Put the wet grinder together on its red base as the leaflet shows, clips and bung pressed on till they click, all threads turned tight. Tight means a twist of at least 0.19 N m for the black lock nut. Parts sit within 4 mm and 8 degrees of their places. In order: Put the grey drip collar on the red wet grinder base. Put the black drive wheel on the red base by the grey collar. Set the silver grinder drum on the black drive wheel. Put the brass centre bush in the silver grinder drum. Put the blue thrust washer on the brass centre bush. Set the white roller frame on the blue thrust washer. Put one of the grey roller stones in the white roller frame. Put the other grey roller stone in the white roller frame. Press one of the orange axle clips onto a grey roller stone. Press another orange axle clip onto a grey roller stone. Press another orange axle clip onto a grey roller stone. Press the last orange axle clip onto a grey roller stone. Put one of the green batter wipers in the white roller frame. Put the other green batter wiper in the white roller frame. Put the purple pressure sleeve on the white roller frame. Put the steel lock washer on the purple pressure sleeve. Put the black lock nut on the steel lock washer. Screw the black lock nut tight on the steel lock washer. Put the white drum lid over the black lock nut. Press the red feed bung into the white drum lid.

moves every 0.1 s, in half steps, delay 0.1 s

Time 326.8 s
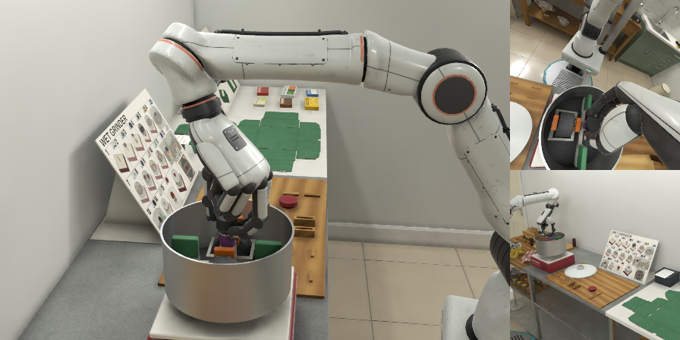C524 R490625477479597515581526447031t522540677i534593678m509591677r485561579l469559572e576563474

R504498502498516504500
R504496502499506502500
hold
hold
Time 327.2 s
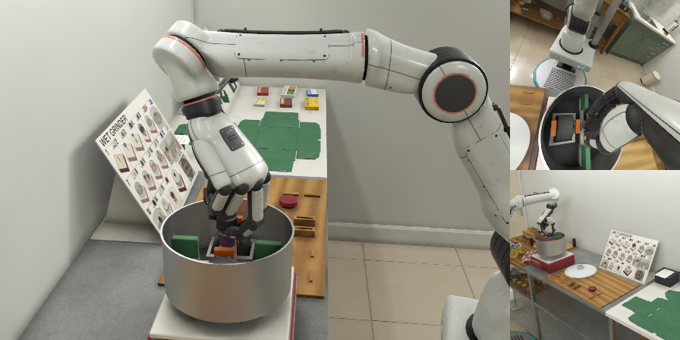C524 R490625477480597516576526441031t522540677i534593678m509591677r485561579l469559572e577563474

hold
Rt502512497i498492498m500496499
Rt501506499i499496499m500498500
Rt501500500i501500500m500500499
Rt500499500i500501500m500501500
Rt500499500i500502500m500502500
Rt500498500i500502500m500502500
Rt500497500i500503500m500503500
Rt500495500i500503500m500505500r500499502l500499502
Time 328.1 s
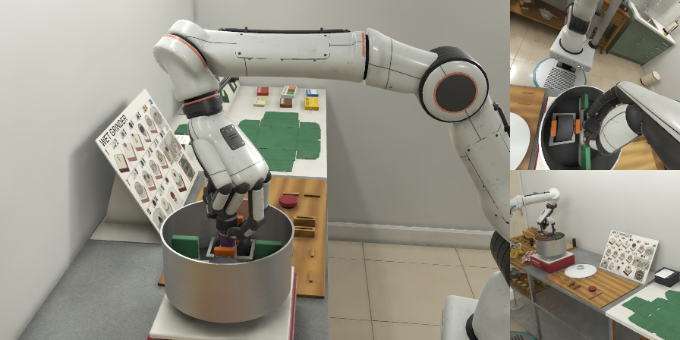C524 R490625477480597516576526441038t522537677i535597679m509595678r485561579l469559572e577563474

Rt500497499m500504500r500497509l501497508
Ri499501499r500498506l501498505
Rr501496506l502497505
R504498502500494500500i499500500r501497505l501498504
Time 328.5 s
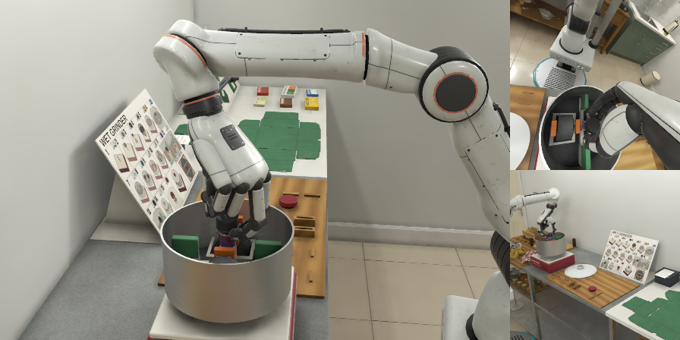C524 R490625477480597516576526441044t521534676i534599678m509599678r486558587l469556579e577563474

R504498502500486500500
R504498502500470500500r500500503
R503500503500454500500l500501502
R503500503500438500500r499501502
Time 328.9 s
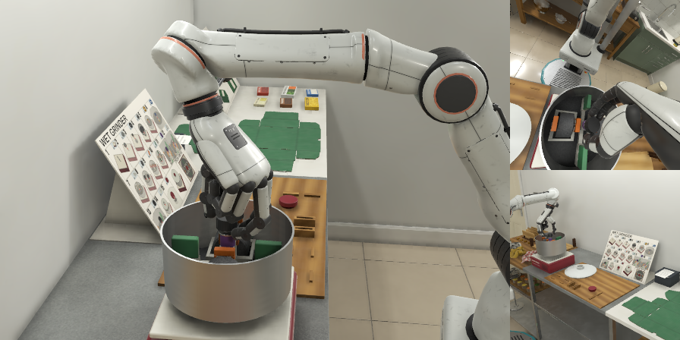C524 R490625478476597511587526459044t521534676i533599678m509599678r486556592l470555583e577563473

R505498504500422500500l500501502
R505498504503410499500r500501502
R502498505503402499500r500501501
R500498504503398499500
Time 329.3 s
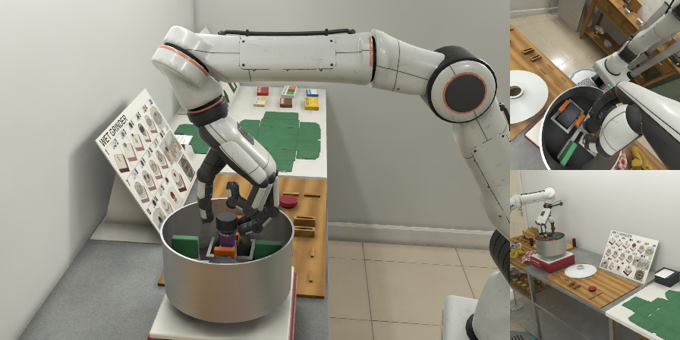C524 R490625477474596494594527522044t521534676i533599678m509599678r486557594l469556585e580561470

R500498504503400499500
R500498504503400499500
R498498504503398499500
R498496504502398501500
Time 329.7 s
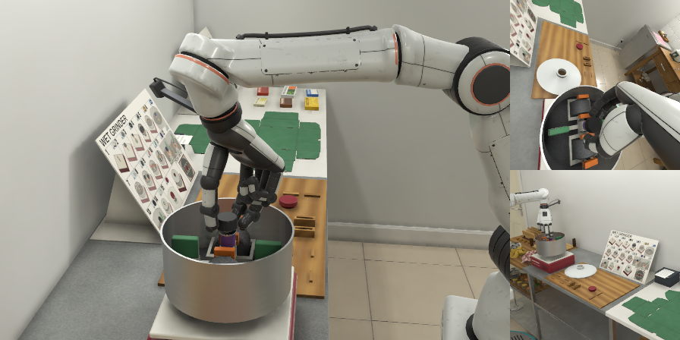C524 R490625477487597478552526581044t521534676i533599678m509599678r486557594l469556585e589557468

R498496504502400501500
R497496501502400501500
R496496498501400503500
R498496499498400504500
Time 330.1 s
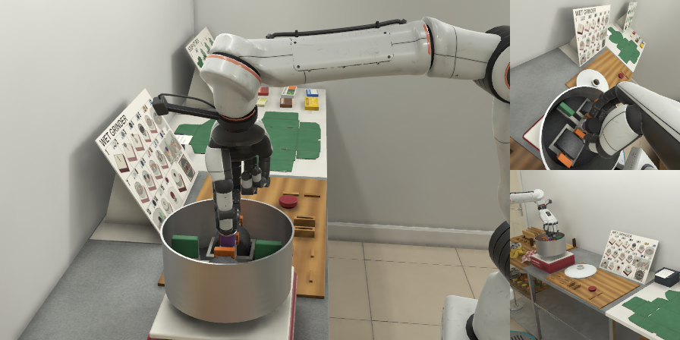C524 R489625477507597475480526595044t521534676i533599678m509599678r486557594l469556585e600553469

R498496499498400504500
R498498499500404504500
R499498497500410504500
R501496498498416504500
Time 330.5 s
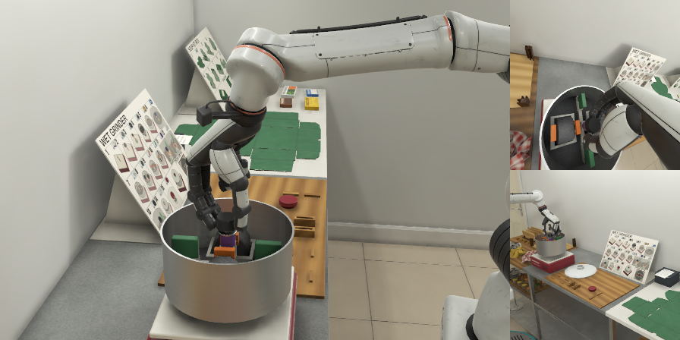C524 R490625477523596486422527557044t521534676i533599678m509599678r486557594l469556585e608551471

R501496498498420504500
R501496498498422504500
R501498498498426504500
R501498498497428501500
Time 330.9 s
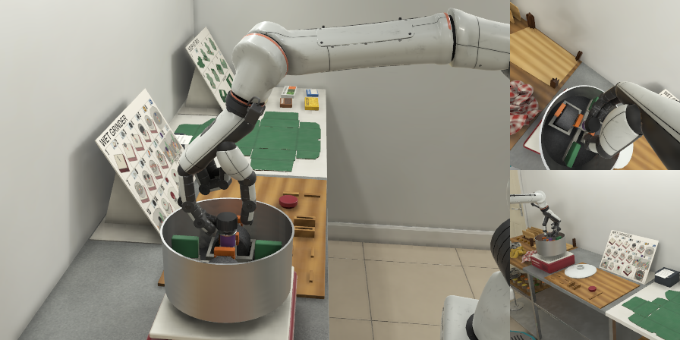C524 R490625478527596501404527502044t521534676i533599678m509599678r486557594l469556585e608551472

R502498496497428501500
R502498496497426501500
R503498497497424501500
R503498497497422501500
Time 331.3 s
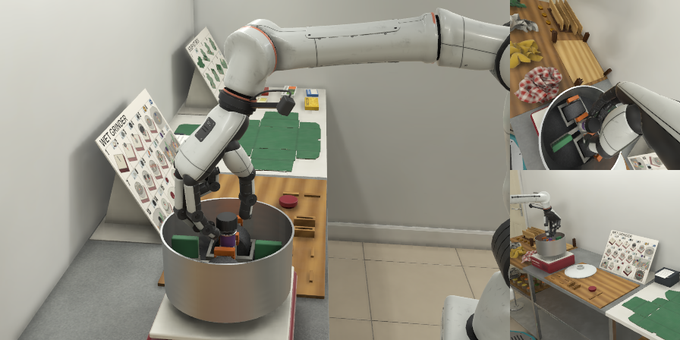C524 R490625477522596515418527449044t521534676i533599678m509599678r486557594l469556585e603552474

R504498500498422499500
R505498498499420497500
R505500498499418497500
R504500500497418497500
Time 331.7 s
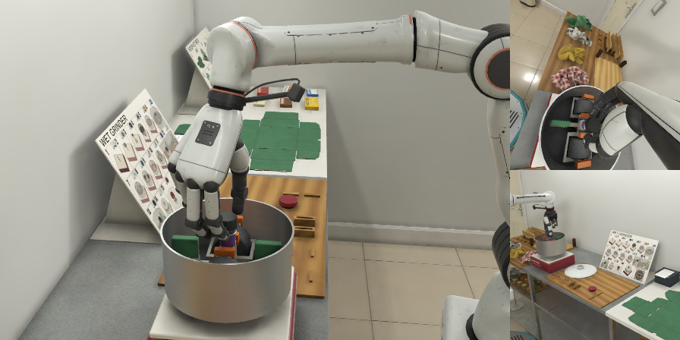C524 R490625477508596526463527411044t521534676i533599678m509599678r486557594l469556585e594555475

R504498500497418497500
R504500500499418497500
R506500501500428496500
R504500500500440496500
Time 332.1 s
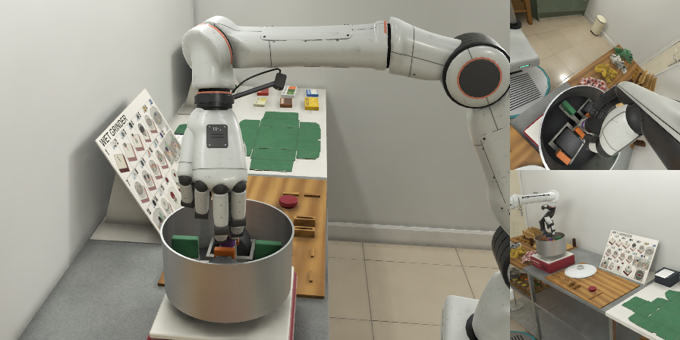C524 R490625478493596526521527406044t521534676i533599678m509599678r486557594l469556585e585559476

R504498502502458496500
R504498502502474496500
R504500500501488498500
R503500499
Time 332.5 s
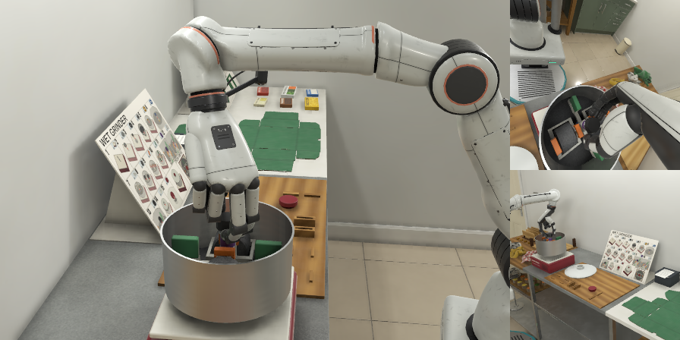C524 R490625478488596524542527413044t521534676i533599678m509599678r486557594l469556585e581560476

hold
R502498501
Ri500498500m500499500
Rt500504500i500495500m500496500
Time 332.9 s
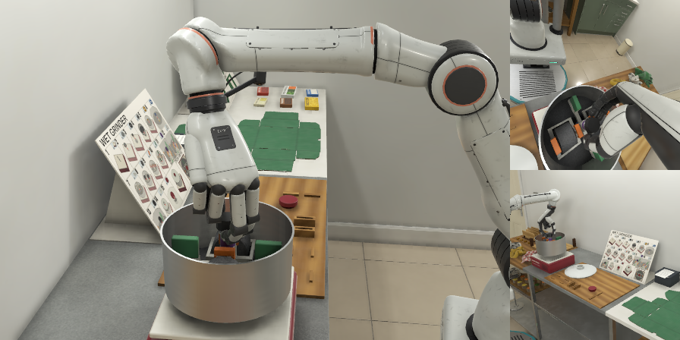C524 R490625477488596524542527413043t521534676i533598678m509599678r486557594l469556585e581561476

Ri500495500
Ri500495500m500496500
Rt500503500i500499499m500496500
Rm500495500
Rt500499500i500498500m501500500
Rt500505499i500495500m500498499r500500498l501500498
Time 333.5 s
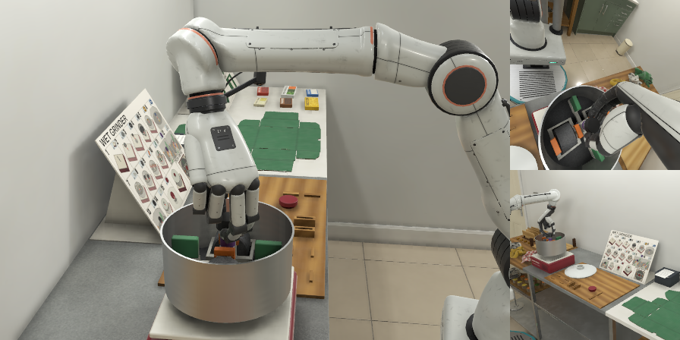C524 R490625477488596524542527413035t522538676i534594678m509594678r486557594l469556585e581561476

Rt500509498i499493499m500496498r500500496l501501496
R501498503500506500500r500500496
R502498501500518500500t501509498m500494498r500500496l501501496
R502498501500534500500t501510498i499493498r500500496l501501497
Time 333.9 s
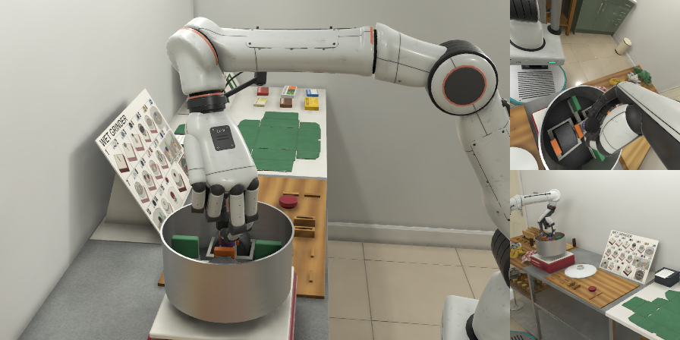C524 R490625477490596525537526411033t521539676i534592678m509593678r486557589l470557580e581560476

R499498502499548502500r500501496l501501497
R499498502499564502500t502512497m500494498r500501496l500501497
R499496502501578503500t502514497i499493498m500493498r500501496l500501497
R498496504501582503500r500501496l500501497
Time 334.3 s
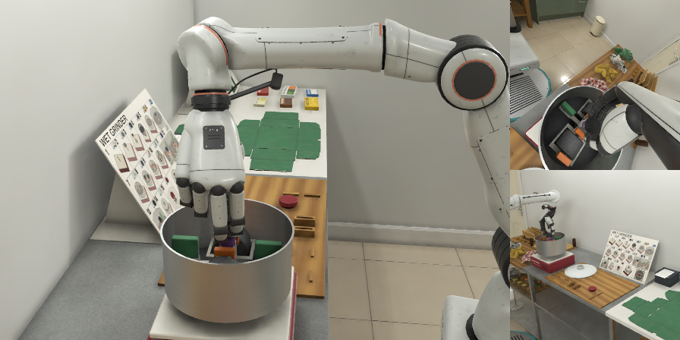C524 R489625477503596527492527404032t521539676i534592678m509593678r486558584l470558576e587558476

R498498504500584504500r500501496l500501497
R500498504500584504500i499492498r499501497l500501497
R500496504500582504500
R502496505500580504500r499502499
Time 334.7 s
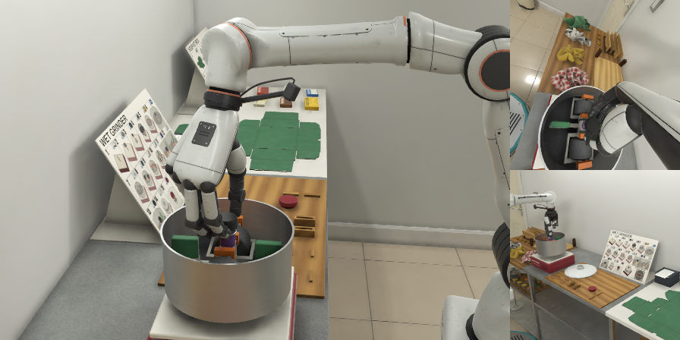C524 R489625477519596520437527427032t521539676i534592678m509593678r486559580l469560572e597554475

R503498503502580505500
R503498503503576503500
R503498503501574503500
R503498503501574503500
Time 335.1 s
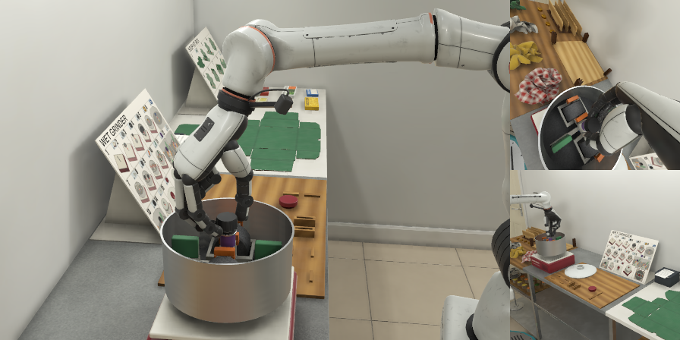C524 R489625478526596506407527475032t521539676i534592678m509593678r485560580l469560572e605552473

R505498504502576501500
R505498504502576501500
R505498504502578501500
R505498503503578499500
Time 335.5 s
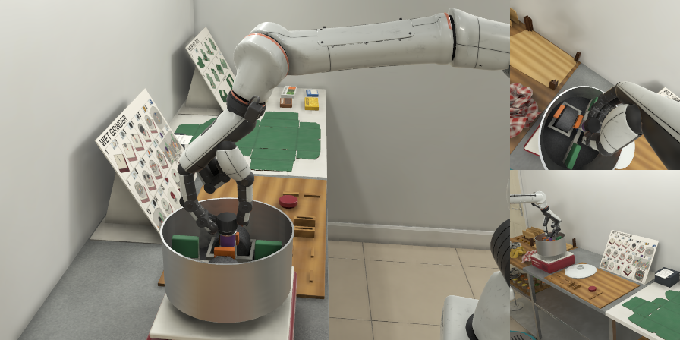C524 R489625478524597491408526531032t521540676i534592678m509593678r485560580l469560572e609551471

R505498503503582499500
R505498503503588499500
R505498503501594498500t503513497r500501499
R506498501501598498500
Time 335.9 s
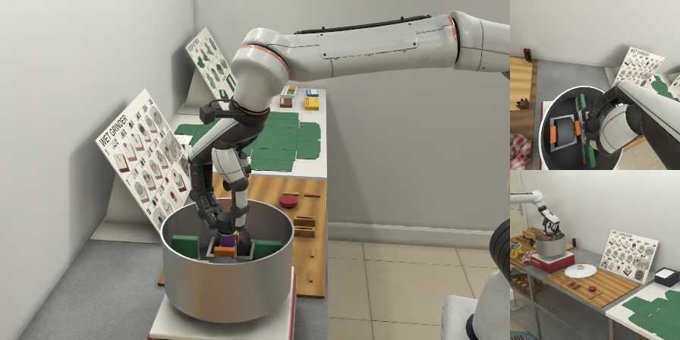C524 R490625478513597478448526581032t521540676i534592678m509593678r486560580l469560572e607551470

R506498501502598496500
R507498499502600496500
R505498498499602497500
R505498498499600497500
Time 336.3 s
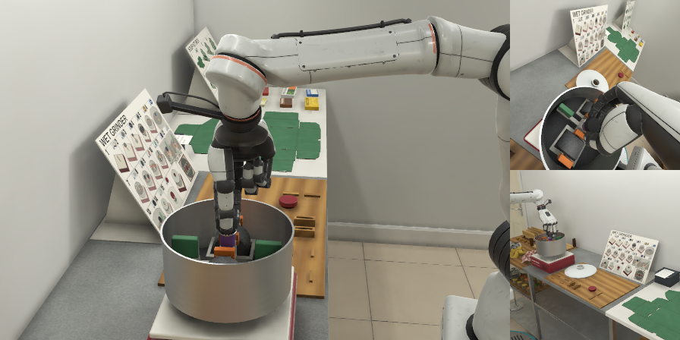C524 R490625478494597475518526595032t522540676i534592678m509593678r486561579l469560572e596554469

R505498498499602497500
R505498498499600497500
R503498497496600498500
R504498495496602498500
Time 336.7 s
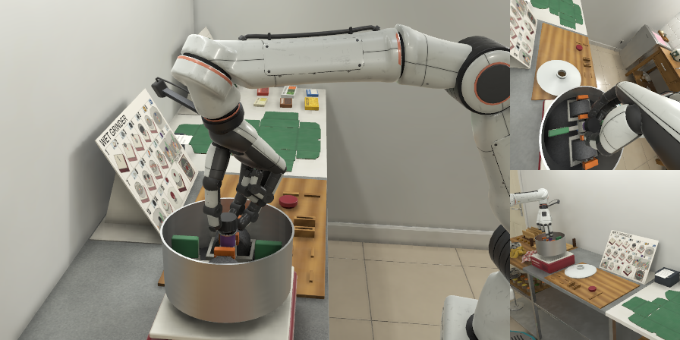C524 R490625477478597486579526556031t522540676i534592678m509593678r486561579l469560572e584559469

R503498497498602499500
R502498496498600499500
R502498496497596501500
R501498498497588501500
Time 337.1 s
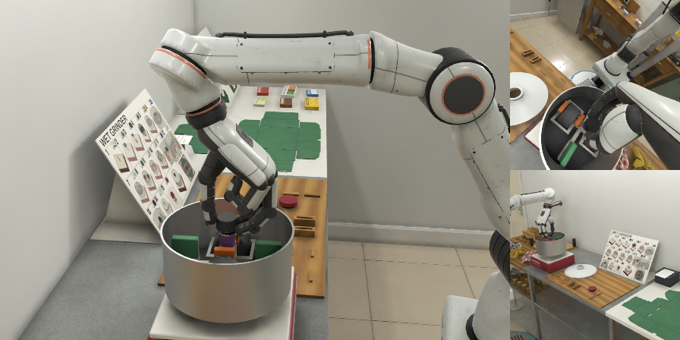C524 R490625477475597506596526486031t522540676i534592678m509593678r486561579l469560572e577563471

R501498498497572503500
R500498500497556503500
R502498501497540503500
R502498501499526502500
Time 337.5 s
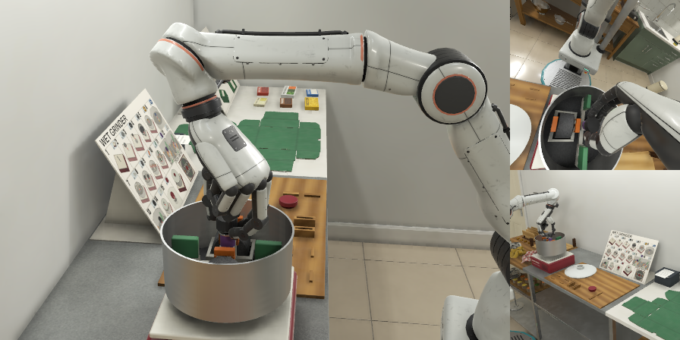C524 R490625477480597516580526445031t522540676i534592678m509593678r486561579l469560572e576563474

R504498502499512502500
hold
hold
R503498503499500502500t501507498i499497499m500496498
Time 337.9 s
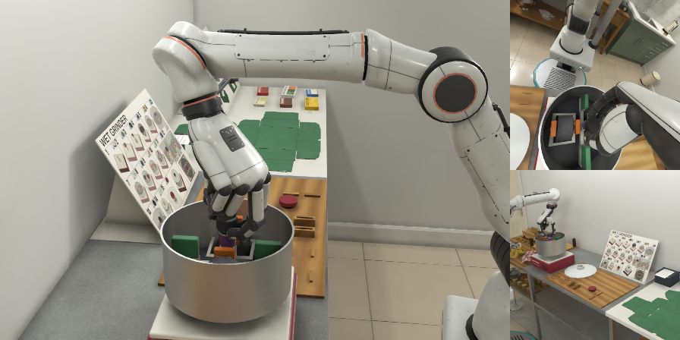C524 R490625477480597516577526441031t522540676i534591678m509593678r486561579l469560572e577563474

Rt501500500i500501500m500499500
Rt500499500m500501500
Rt500499500i500501500m500502500
R502498501t500498500i500502500m500502500
Rt500497500i500503500m500503500
Ri500504500m500503500
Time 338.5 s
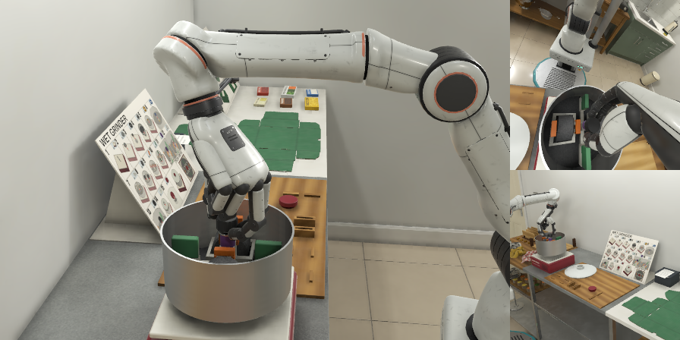C524 R490625477480597516576526441037t522537676i534594678m509595678r486561579l469560572e577563474

Rm500503500r500499502l500499502
Ri500502500
Rr500497509l501497507
R504498502500496500500t499499500r500498506l501498504
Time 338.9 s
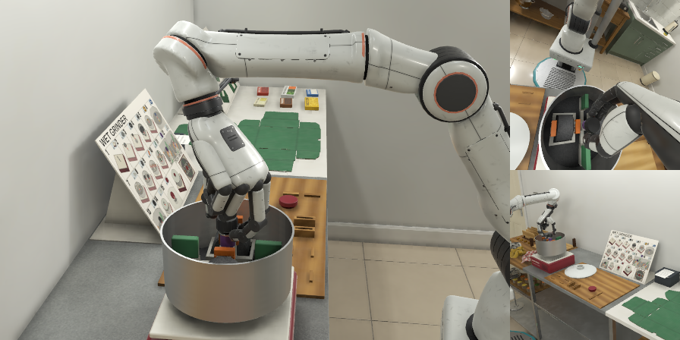C524 R490625477480597516576526441042t522535676i534598678m509599678r486559581l469559574e577563474

R504498502500486500500l501498507
R504498502500472500500r500500503l501499506
R503498503500456500500
R505498504500440500500r500500503
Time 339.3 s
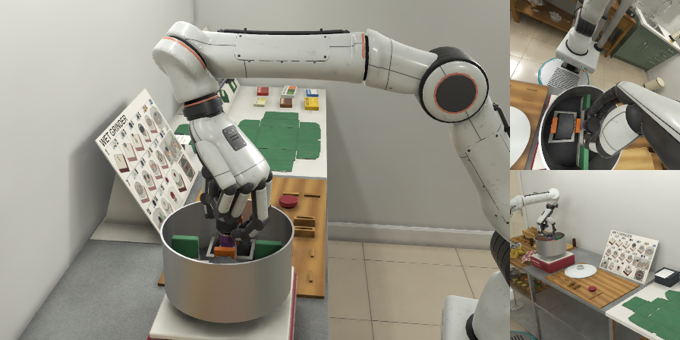C524 R490625477477597513585526453043t521534676i534598678m509599678r486558589l470556583e577563473

R505498504500422500500r500500503l500500501
R503498503503410499500r500500503
R502498505503404499500r500500503
R502500505503400499500
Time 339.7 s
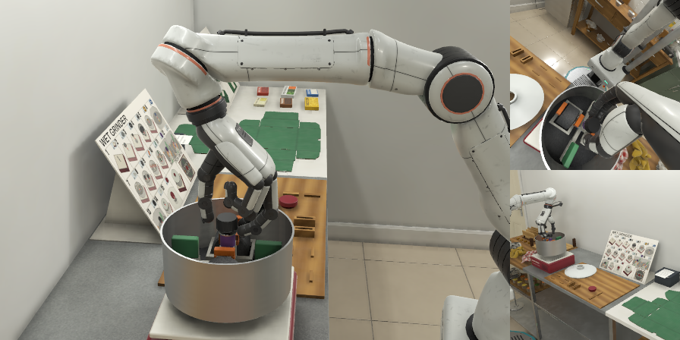C524 R490625477474596497596527511043t521534676i534598678m509599678r486558593l469556584e579561470

R502498505503398499500
R500496504503400499500
R498496504503402499500
R498498504502400501500
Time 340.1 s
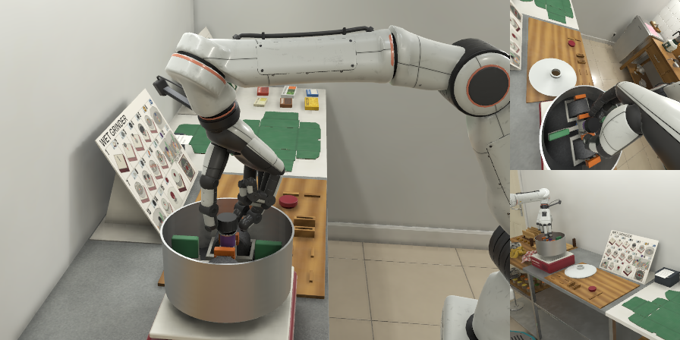C524 R490625477484597479561526575043t521534676i534598678m509599678r486558594l469556584e589557468

R497498503502400501500
R497496501501400503500
R497496501501402503500
R497496501501398503500
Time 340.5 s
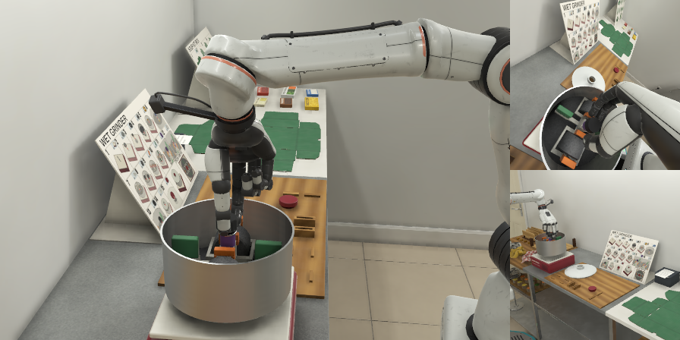C524 R490625477504597474491526596043t521534676i534598678m509599678r486558594l469556584e600553469

R498496499499400502500
R499496497498406504500
R499498497497412505500
R499498497498414504500
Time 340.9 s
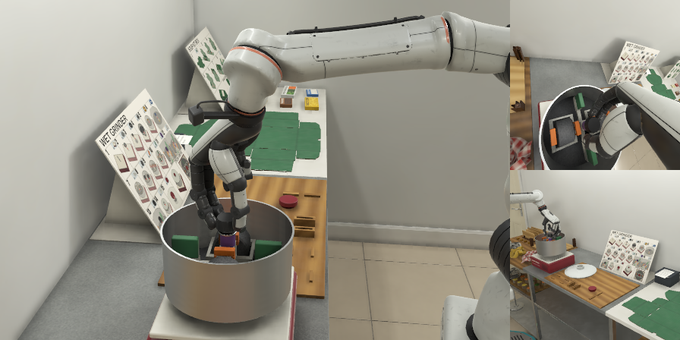C524 R490625477522596483428527564043t521534676i534598678m509599678r486558594l469556584e608551471

R501498498498420504500
R501496498498424504500
R501496498498424504500
R502498496497426503500
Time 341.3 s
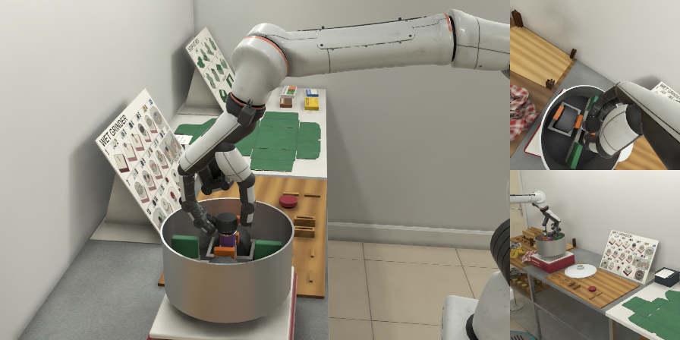C524 R490625477527596499404527511043t521534676i534598678m509599678r486558594l469556584e608551472

R501498498497426501500
R501498498497426501500
R503498497497426501500
R505498498497424501500
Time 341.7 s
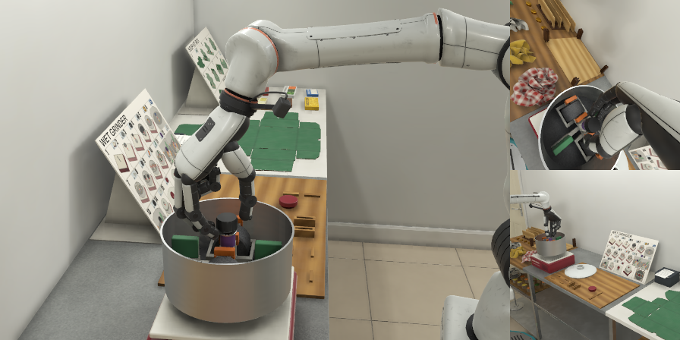C524 R489625477523596513414527457043t521534676i534598678m509599678r486558594l469556584e603552474

R505498498498420499500
R503500497497420497500
R503500497497420497500
R504500500499418497500
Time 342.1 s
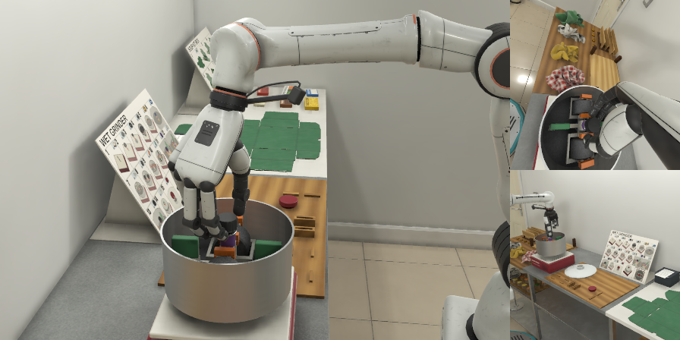C524 R490625477511596524454527415043t521534676i534598678m509599678r486558594l469556584e594555476

R506498501499416497500
R506498501499418497500
R506500501499426497500
R504500500500440496500
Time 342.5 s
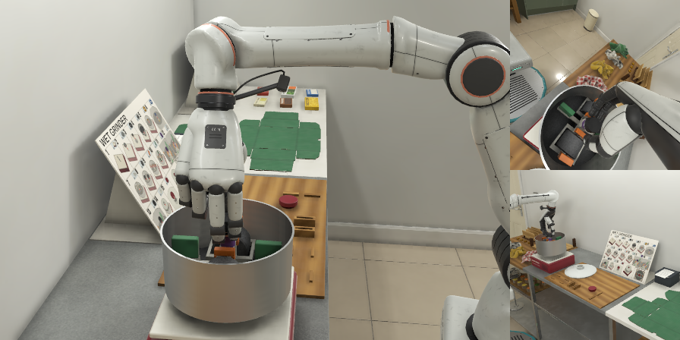C524 R489625478494596526513527405043t521534676i534598678m509599678r486558594l469556584e585558476

R504500500500456496500
R504498500502472496500
R504498500502486496500
hold
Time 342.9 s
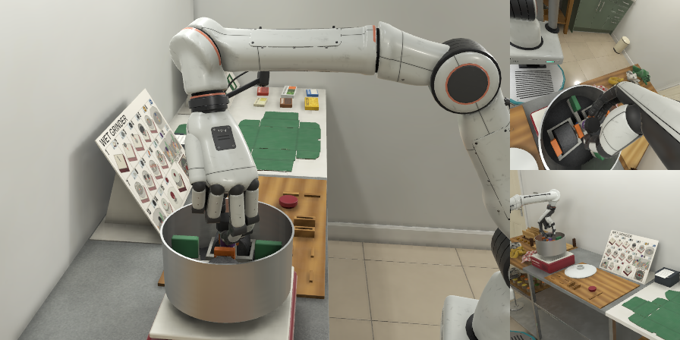C524 R490625477488596524542527413043t521534676i534598678m509599678r486558594l469556584e581560476

hold
R502498501
Ri499499500m500499500
Rt500504500i499495500m500495500
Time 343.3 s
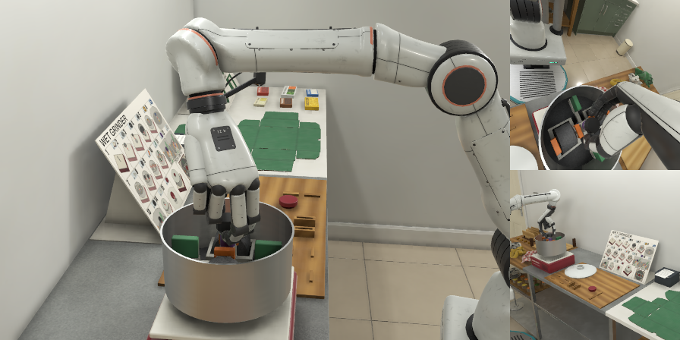C524 R490625477489596524542527413043t521534676i534598678m509599678r486558594l469556584e581561476

Rm500495500
Rt500504500i500495500m500495500
Rt500503500i501500500m500495500
Rt500503500i500501500m500494500
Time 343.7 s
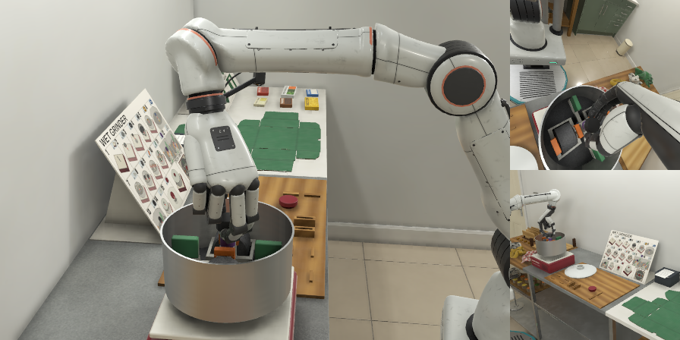C524 R490625477489596524542526413034t521538676i534594678m509593679r486558594l469556584e581561476

Ri500497499m500498499
Rt501506499i499495499m500497498r500500496l501501497
Rl501501496
R502498501500506500500t501507498m499496498r500500496
R502498501500516500500t501508498i499495499m499495498r500500496l501501497
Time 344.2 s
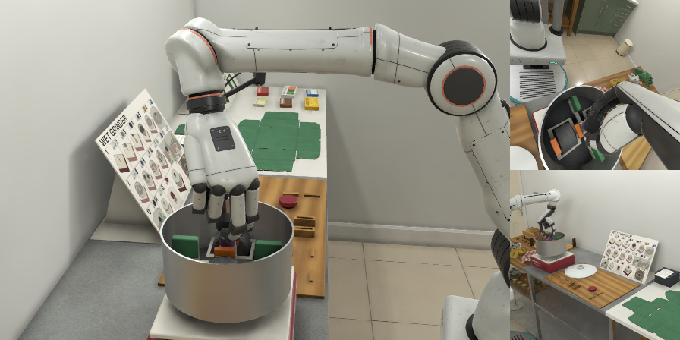C524 R490625477489596524541526413032t521539676i534593678m509592678r486557590l470556581e581561476

R502498501499532502500r500500496l501501497
R501498503499546502500t501509498i499494499r500501496l501501497
R499498502499562502500t501511498m500495499r500501496l500501497
R499498502501576503500t501512497i499493498m500494498r500501496l500501497
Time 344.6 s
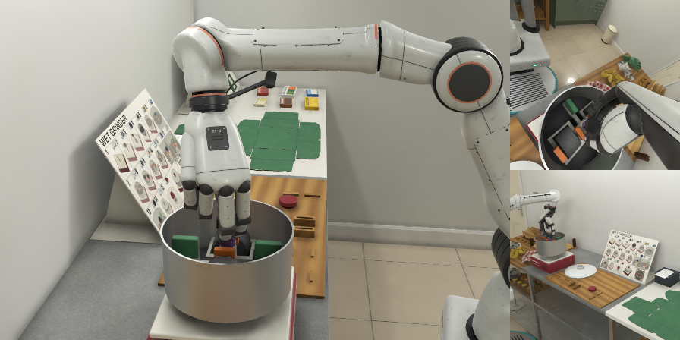C524 R489625477499596526509526404031t521540676i533592678m508591678r486558585l470558577e585559476

R499498502501584503500t502514497m500493498r499501496l500501497
R498498504500586504500r499501497l500501497
R500498504500584504500r499501497
R500498504500582504500m500494498r500502498
